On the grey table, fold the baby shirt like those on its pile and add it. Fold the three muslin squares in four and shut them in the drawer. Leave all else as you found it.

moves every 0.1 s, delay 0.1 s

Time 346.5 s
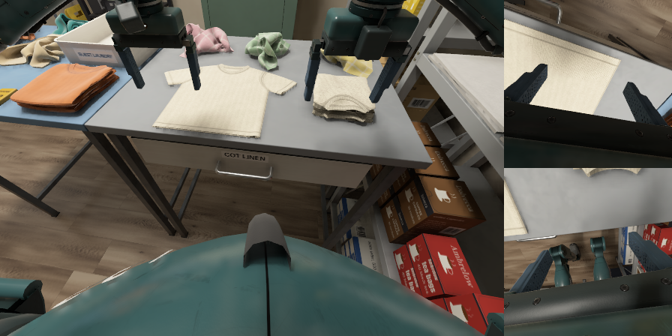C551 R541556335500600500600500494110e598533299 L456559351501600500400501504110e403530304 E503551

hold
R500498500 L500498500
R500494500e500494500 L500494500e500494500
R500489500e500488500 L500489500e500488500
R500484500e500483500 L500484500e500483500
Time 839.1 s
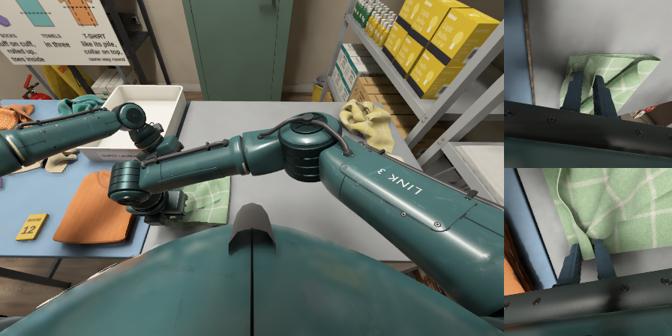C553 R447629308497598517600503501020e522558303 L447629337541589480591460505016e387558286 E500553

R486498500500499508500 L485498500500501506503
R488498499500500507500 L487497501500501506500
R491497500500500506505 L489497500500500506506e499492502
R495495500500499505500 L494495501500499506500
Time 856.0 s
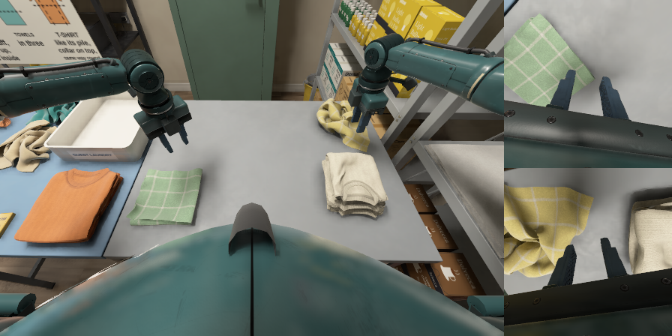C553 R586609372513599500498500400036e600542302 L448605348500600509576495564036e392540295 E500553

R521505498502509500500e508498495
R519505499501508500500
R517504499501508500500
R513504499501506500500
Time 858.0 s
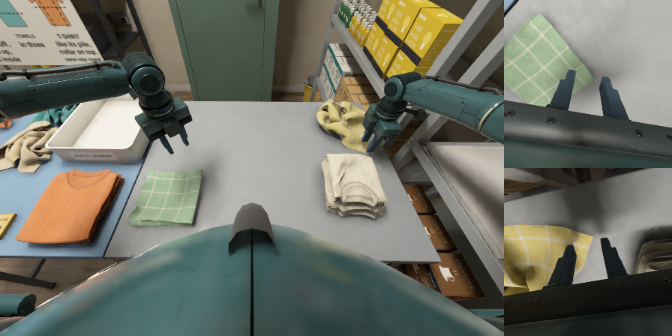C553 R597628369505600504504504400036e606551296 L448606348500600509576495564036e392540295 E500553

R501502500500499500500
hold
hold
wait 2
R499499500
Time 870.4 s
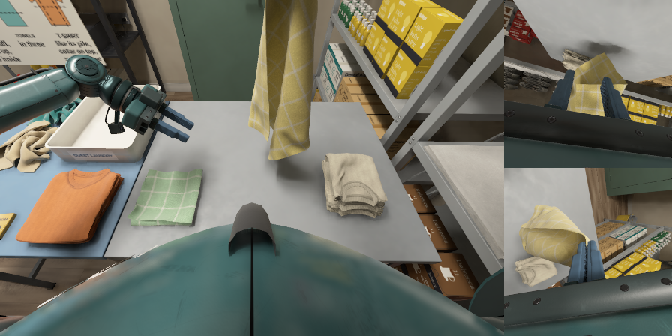C553 R511513354500582557499443582002e577495298 L461588343579561493503508600039e381550282 E500553

hold
hold
hold
hold
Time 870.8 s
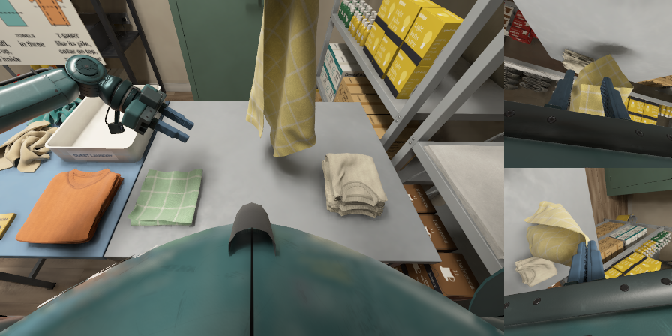C553 R511513354500582557499443582002e577495298 L461588343579561493503508600039e381550282 E500553

hold
hold
hold
hold
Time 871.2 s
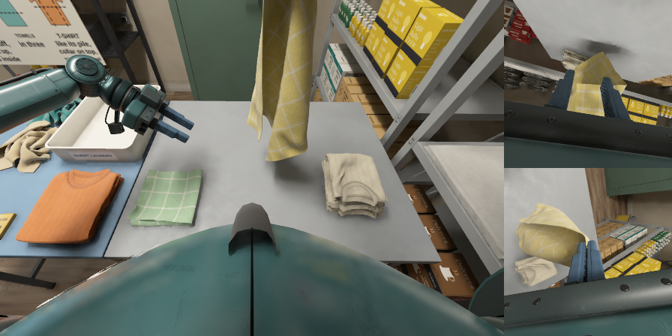C553 R511513354500582557499443582002e577495298 L461588343579561493503508600039e381550282 E500553

hold
hold
hold
hold
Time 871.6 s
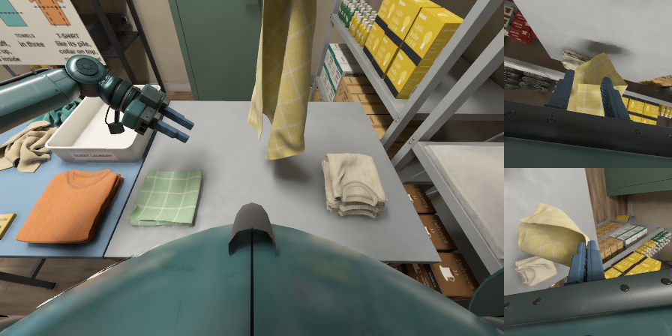C553 R511513354500582557499443582002e577495298 L461588343579561493503508600039e381550282 E500553

hold
hold
hold
hold
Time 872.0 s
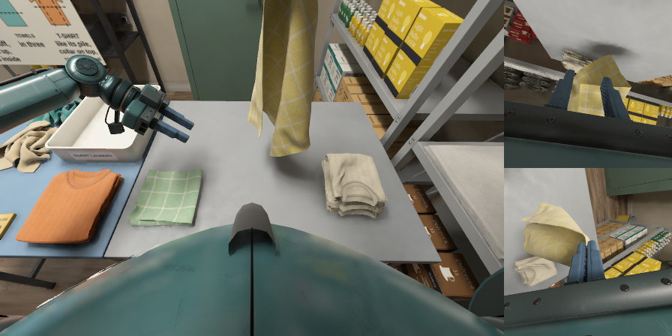C553 R511513354500582557499443582002e577495298 L461588343579561493503508600039e381550282 E500553

hold
hold
hold
hold
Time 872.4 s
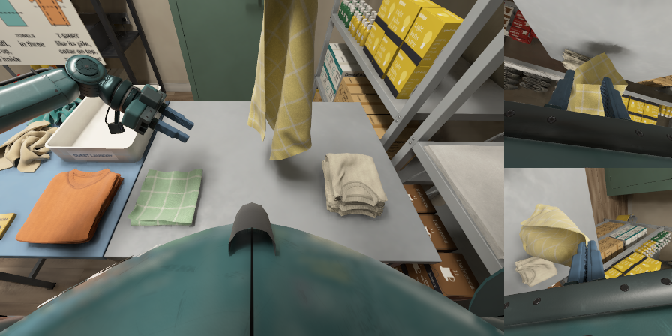C553 R511513354500582557499443582002e577495298 L461588343579561493503508600039e381550282 E500553

hold
hold
hold
hold
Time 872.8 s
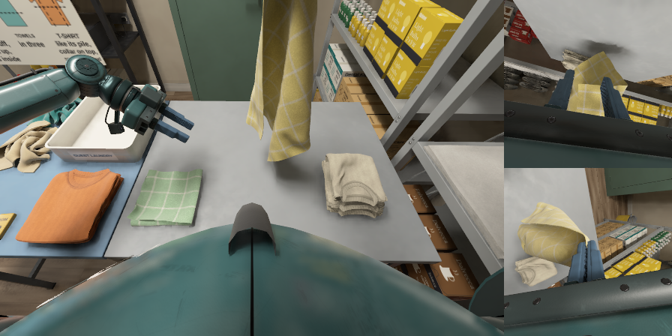C553 R511513354500582557499443582002e577495298 L461588343579561493503508600039e381550282 E500553

hold
hold
hold
hold
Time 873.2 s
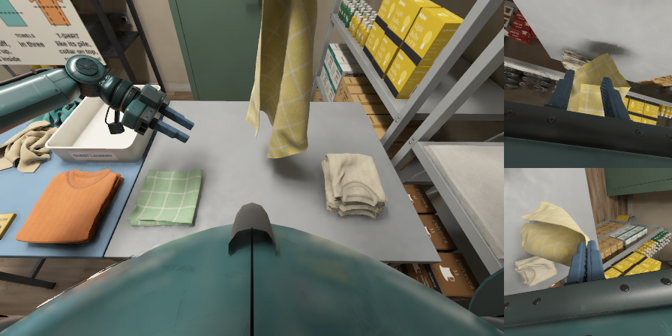C553 R511513354500582557499443582002e577495298 L461588343579561493503508600039e381550282 E500553

hold
hold
hold
hold
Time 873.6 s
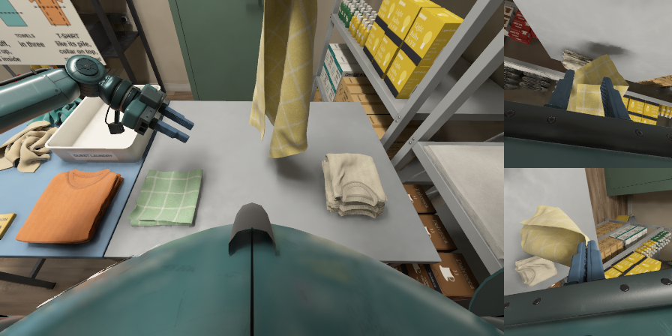C553 R511513354500582557499443582002e577495298 L461588343579561493503508600039e381550282 E500553

hold
hold
hold
hold
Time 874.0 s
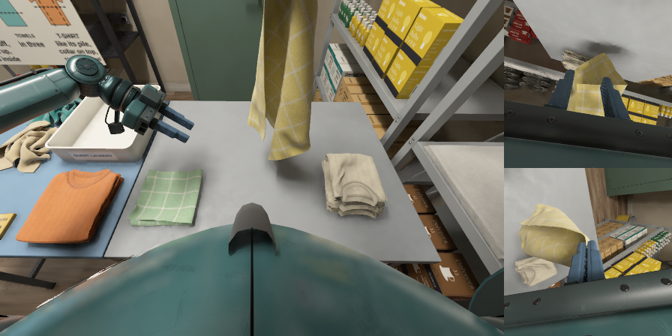C553 R511513354500582557499443582002e577495298 L461588343579561493503508600039e381550282 E500553

hold
hold
hold
hold
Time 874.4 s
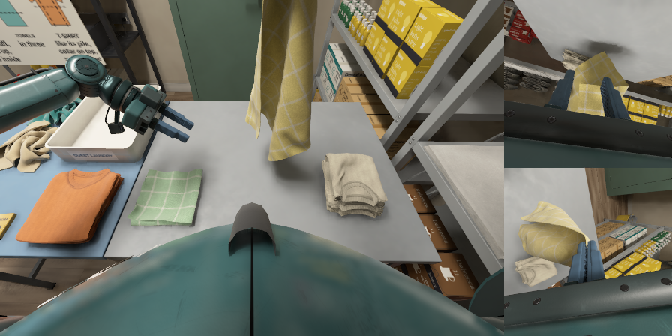C553 R511513354500582557499443582002e577495298 L461588343579561493503508600039e381550282 E500553

hold
hold
hold
hold
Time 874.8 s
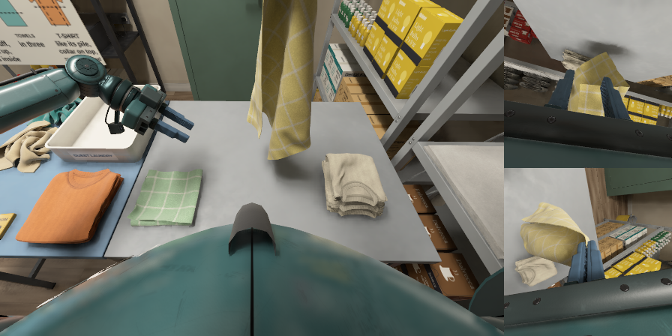C553 R511513354500582557499443582002e577495298 L461588343579561493503508600039e381550282 E500553

hold
hold
hold
hold
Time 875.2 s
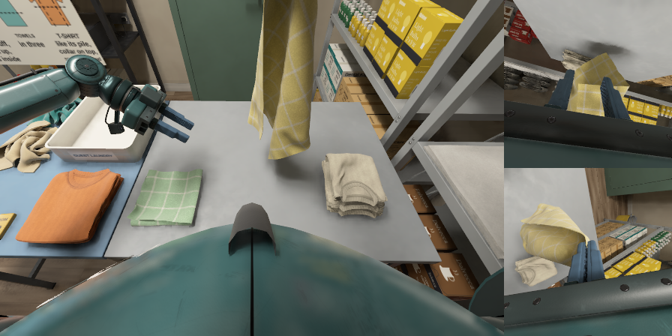C553 R511513354500582557499443582002e577495298 L461588343579561493503508600039e381550282 E500553

hold
hold
hold
hold
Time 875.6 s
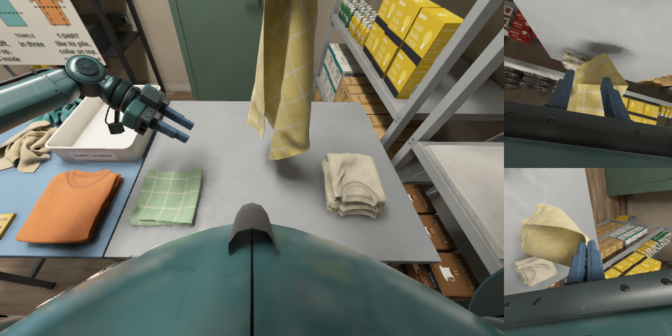C553 R511513354500582557499443582002e577495298 L461588343579561493503508600039e381550282 E500553

hold
hold
hold
hold
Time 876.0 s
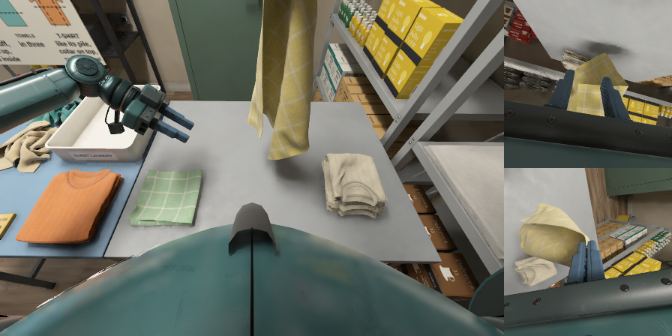C553 R511513354500582557499443582002e577495298 L461588343579561493503508600039e381550282 E500553

hold
hold
hold
hold
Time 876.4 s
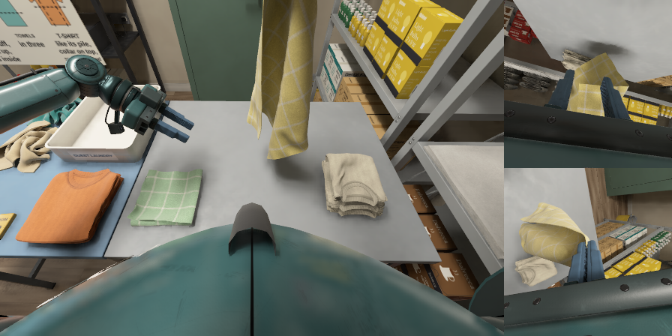C553 R511513354500582557499443582002e577495298 L461588343579561493503508600039e381550282 E500553

hold
hold
hold
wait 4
L504499496501496499500
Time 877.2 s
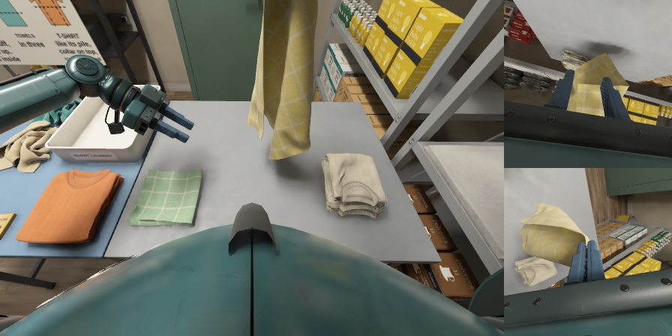C553 R511513354500582557499443582002e577495298 L461588343579561493503508600039e381550282 E500553

L509497492502491498500
L512496488502487498500
L514495486502486498503
L515495485502485498500
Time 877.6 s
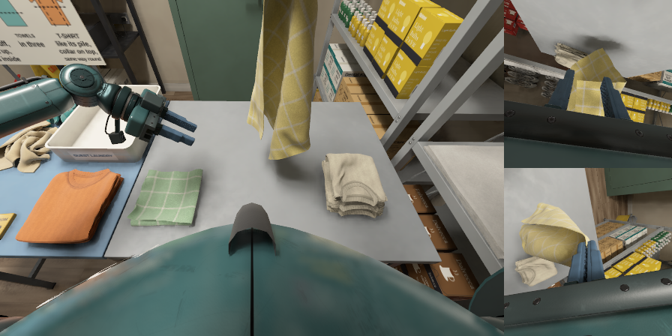C553 R511513354500582557499443582002e577495298 L466587339580559508486505599039e377549275 E500553

L516494485503483497497
L517493484504482496500
L518494484503482496500
L517495486502484497500e497490496
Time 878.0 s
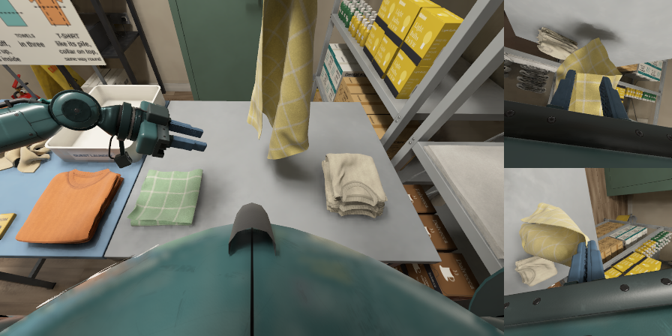C553 R511513354500582557499443582002e577495298 L474585332578555532461501592036e373546268 E500553

L514495490502487497500
L513497491502488498500
L514499492502487498500e504518504
L516497494502485497503e508529507
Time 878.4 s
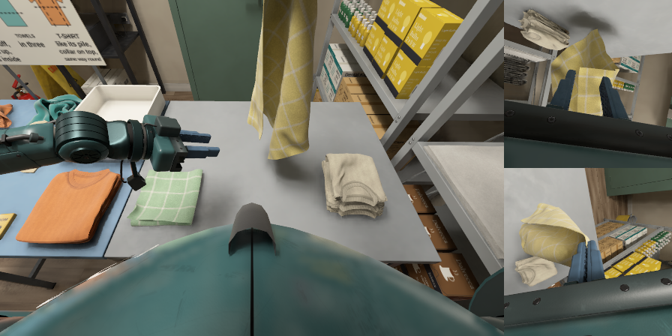C553 R511513354500582557499443582002e577495298 L480583328572551548445500583036e373548269 E500553

L516497498503483497500
L515498501504483497495
L516499503505483496500
L518499504505482496494
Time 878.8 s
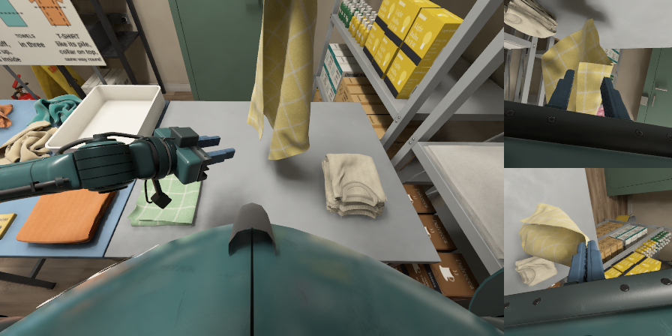C553 R511513354500582557499443582002e577495298 L487583328560545566426499567034e381563275 E500553

L518499505505481497500
L518500504505481497500
L518501504505481497500
L517501505505482498500e549530518
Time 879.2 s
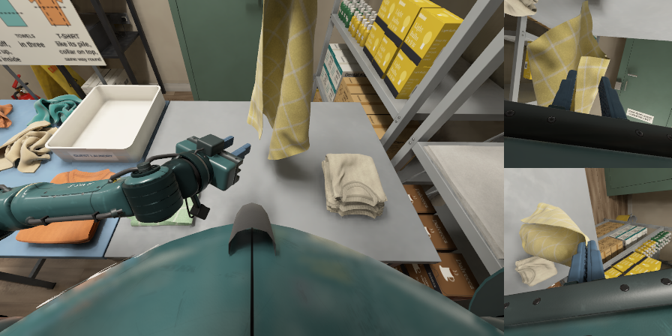C553 R511513354500582557499443582002e577495298 L495583329541537584410499544033e399580285 E500553

L515501505504485498500e543521514
L513501505503488498500
L510501504502492499500
L508501504502495500500
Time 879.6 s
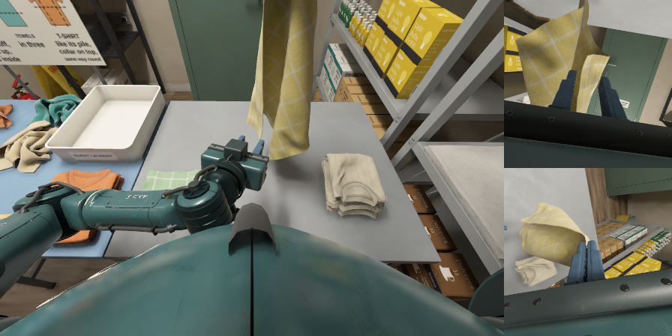C553 R511513354500582557499443582002e577495298 L501583331526532591404500527033e415587289 E500553

L505502505
L504502507
L502502508
L502503508
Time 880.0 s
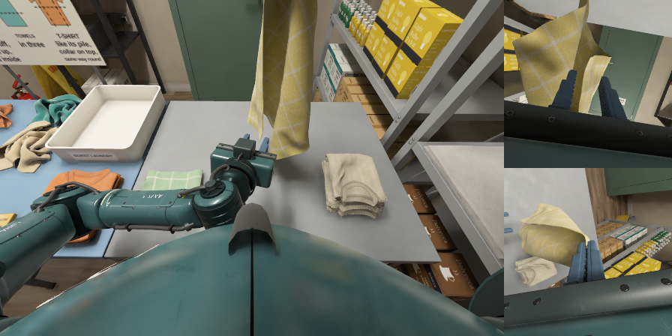C553 R511513354500582557499443582002e577495298 L502584334524531592403500525033e418588290 E500553

L501503508
L501502507
L501501504
hold
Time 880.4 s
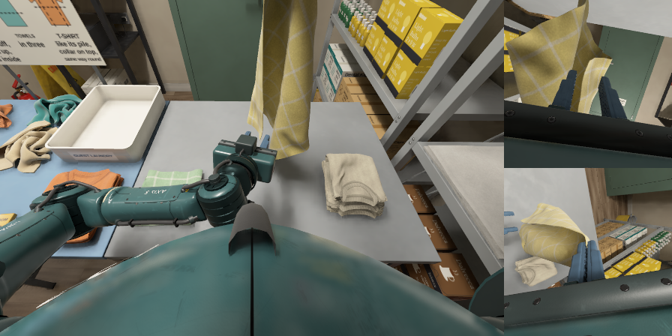C553 R511513354500582557499443582002e577495298 L503585337524531592403500525033e417588290 E500553

hold
L501501504500500500503
L502503508
L502504511500500500495
L503504511e501497504
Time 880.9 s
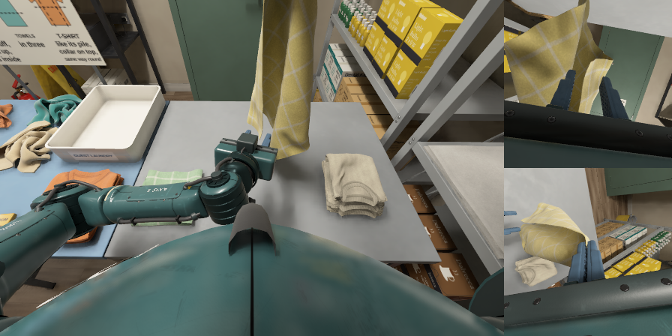C553 R511513354500582557499443582002e577495298 L504586340524531592403500525034e418587290 E500553

L503504512e502496505
L504504512
L503503511
L502502508
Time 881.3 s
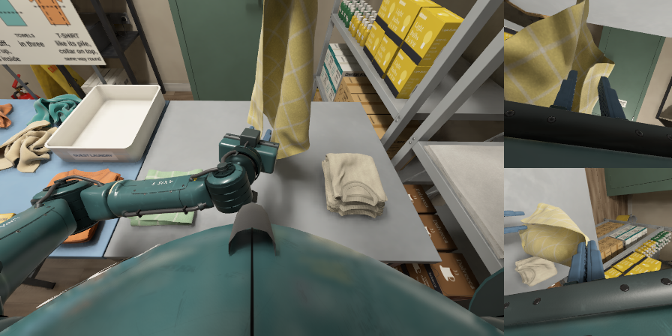C553 R511513354500582557499443582002e577494298 L505587345524531592403500525031e418586292 E500553

L502501504
L501500502
hold
hold
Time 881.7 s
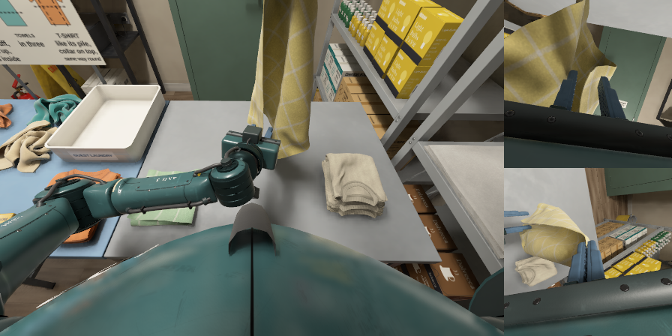C553 R511513354500582557499443582002e577494298 L505587346524531592403500525031e419586292 E500553

hold
hold
L500500500500500500492
hold
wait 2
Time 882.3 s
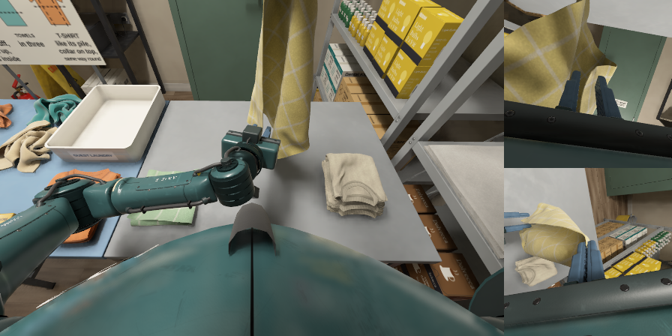C553 R511513354500582557499443582002e577494298 L505587346524531592403500525023e419586292 E500553

L500500499500500500492
hold
hold
hold
L500500501500500500494
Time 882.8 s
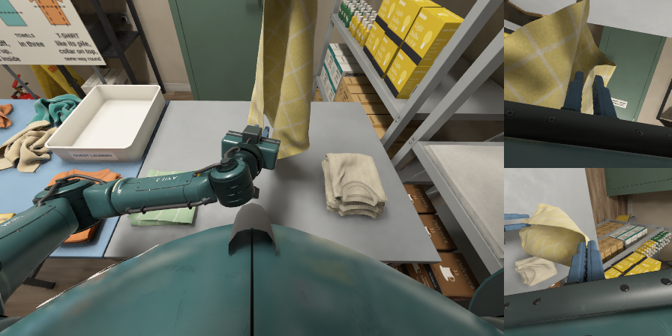C553 R511513354500582557499443582002e577494298 L505587346524531592403500525015e419586292 E500553

hold
L500500500
L500500500500500500497
hold
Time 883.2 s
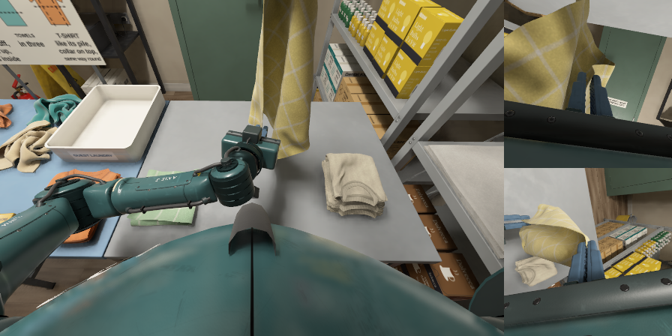C553 R511513354500582557499443582002e577494298 L505587346524531592403500525004e419586292 E500553

L500500500500500500507
hold
hold
L500500500500500500492
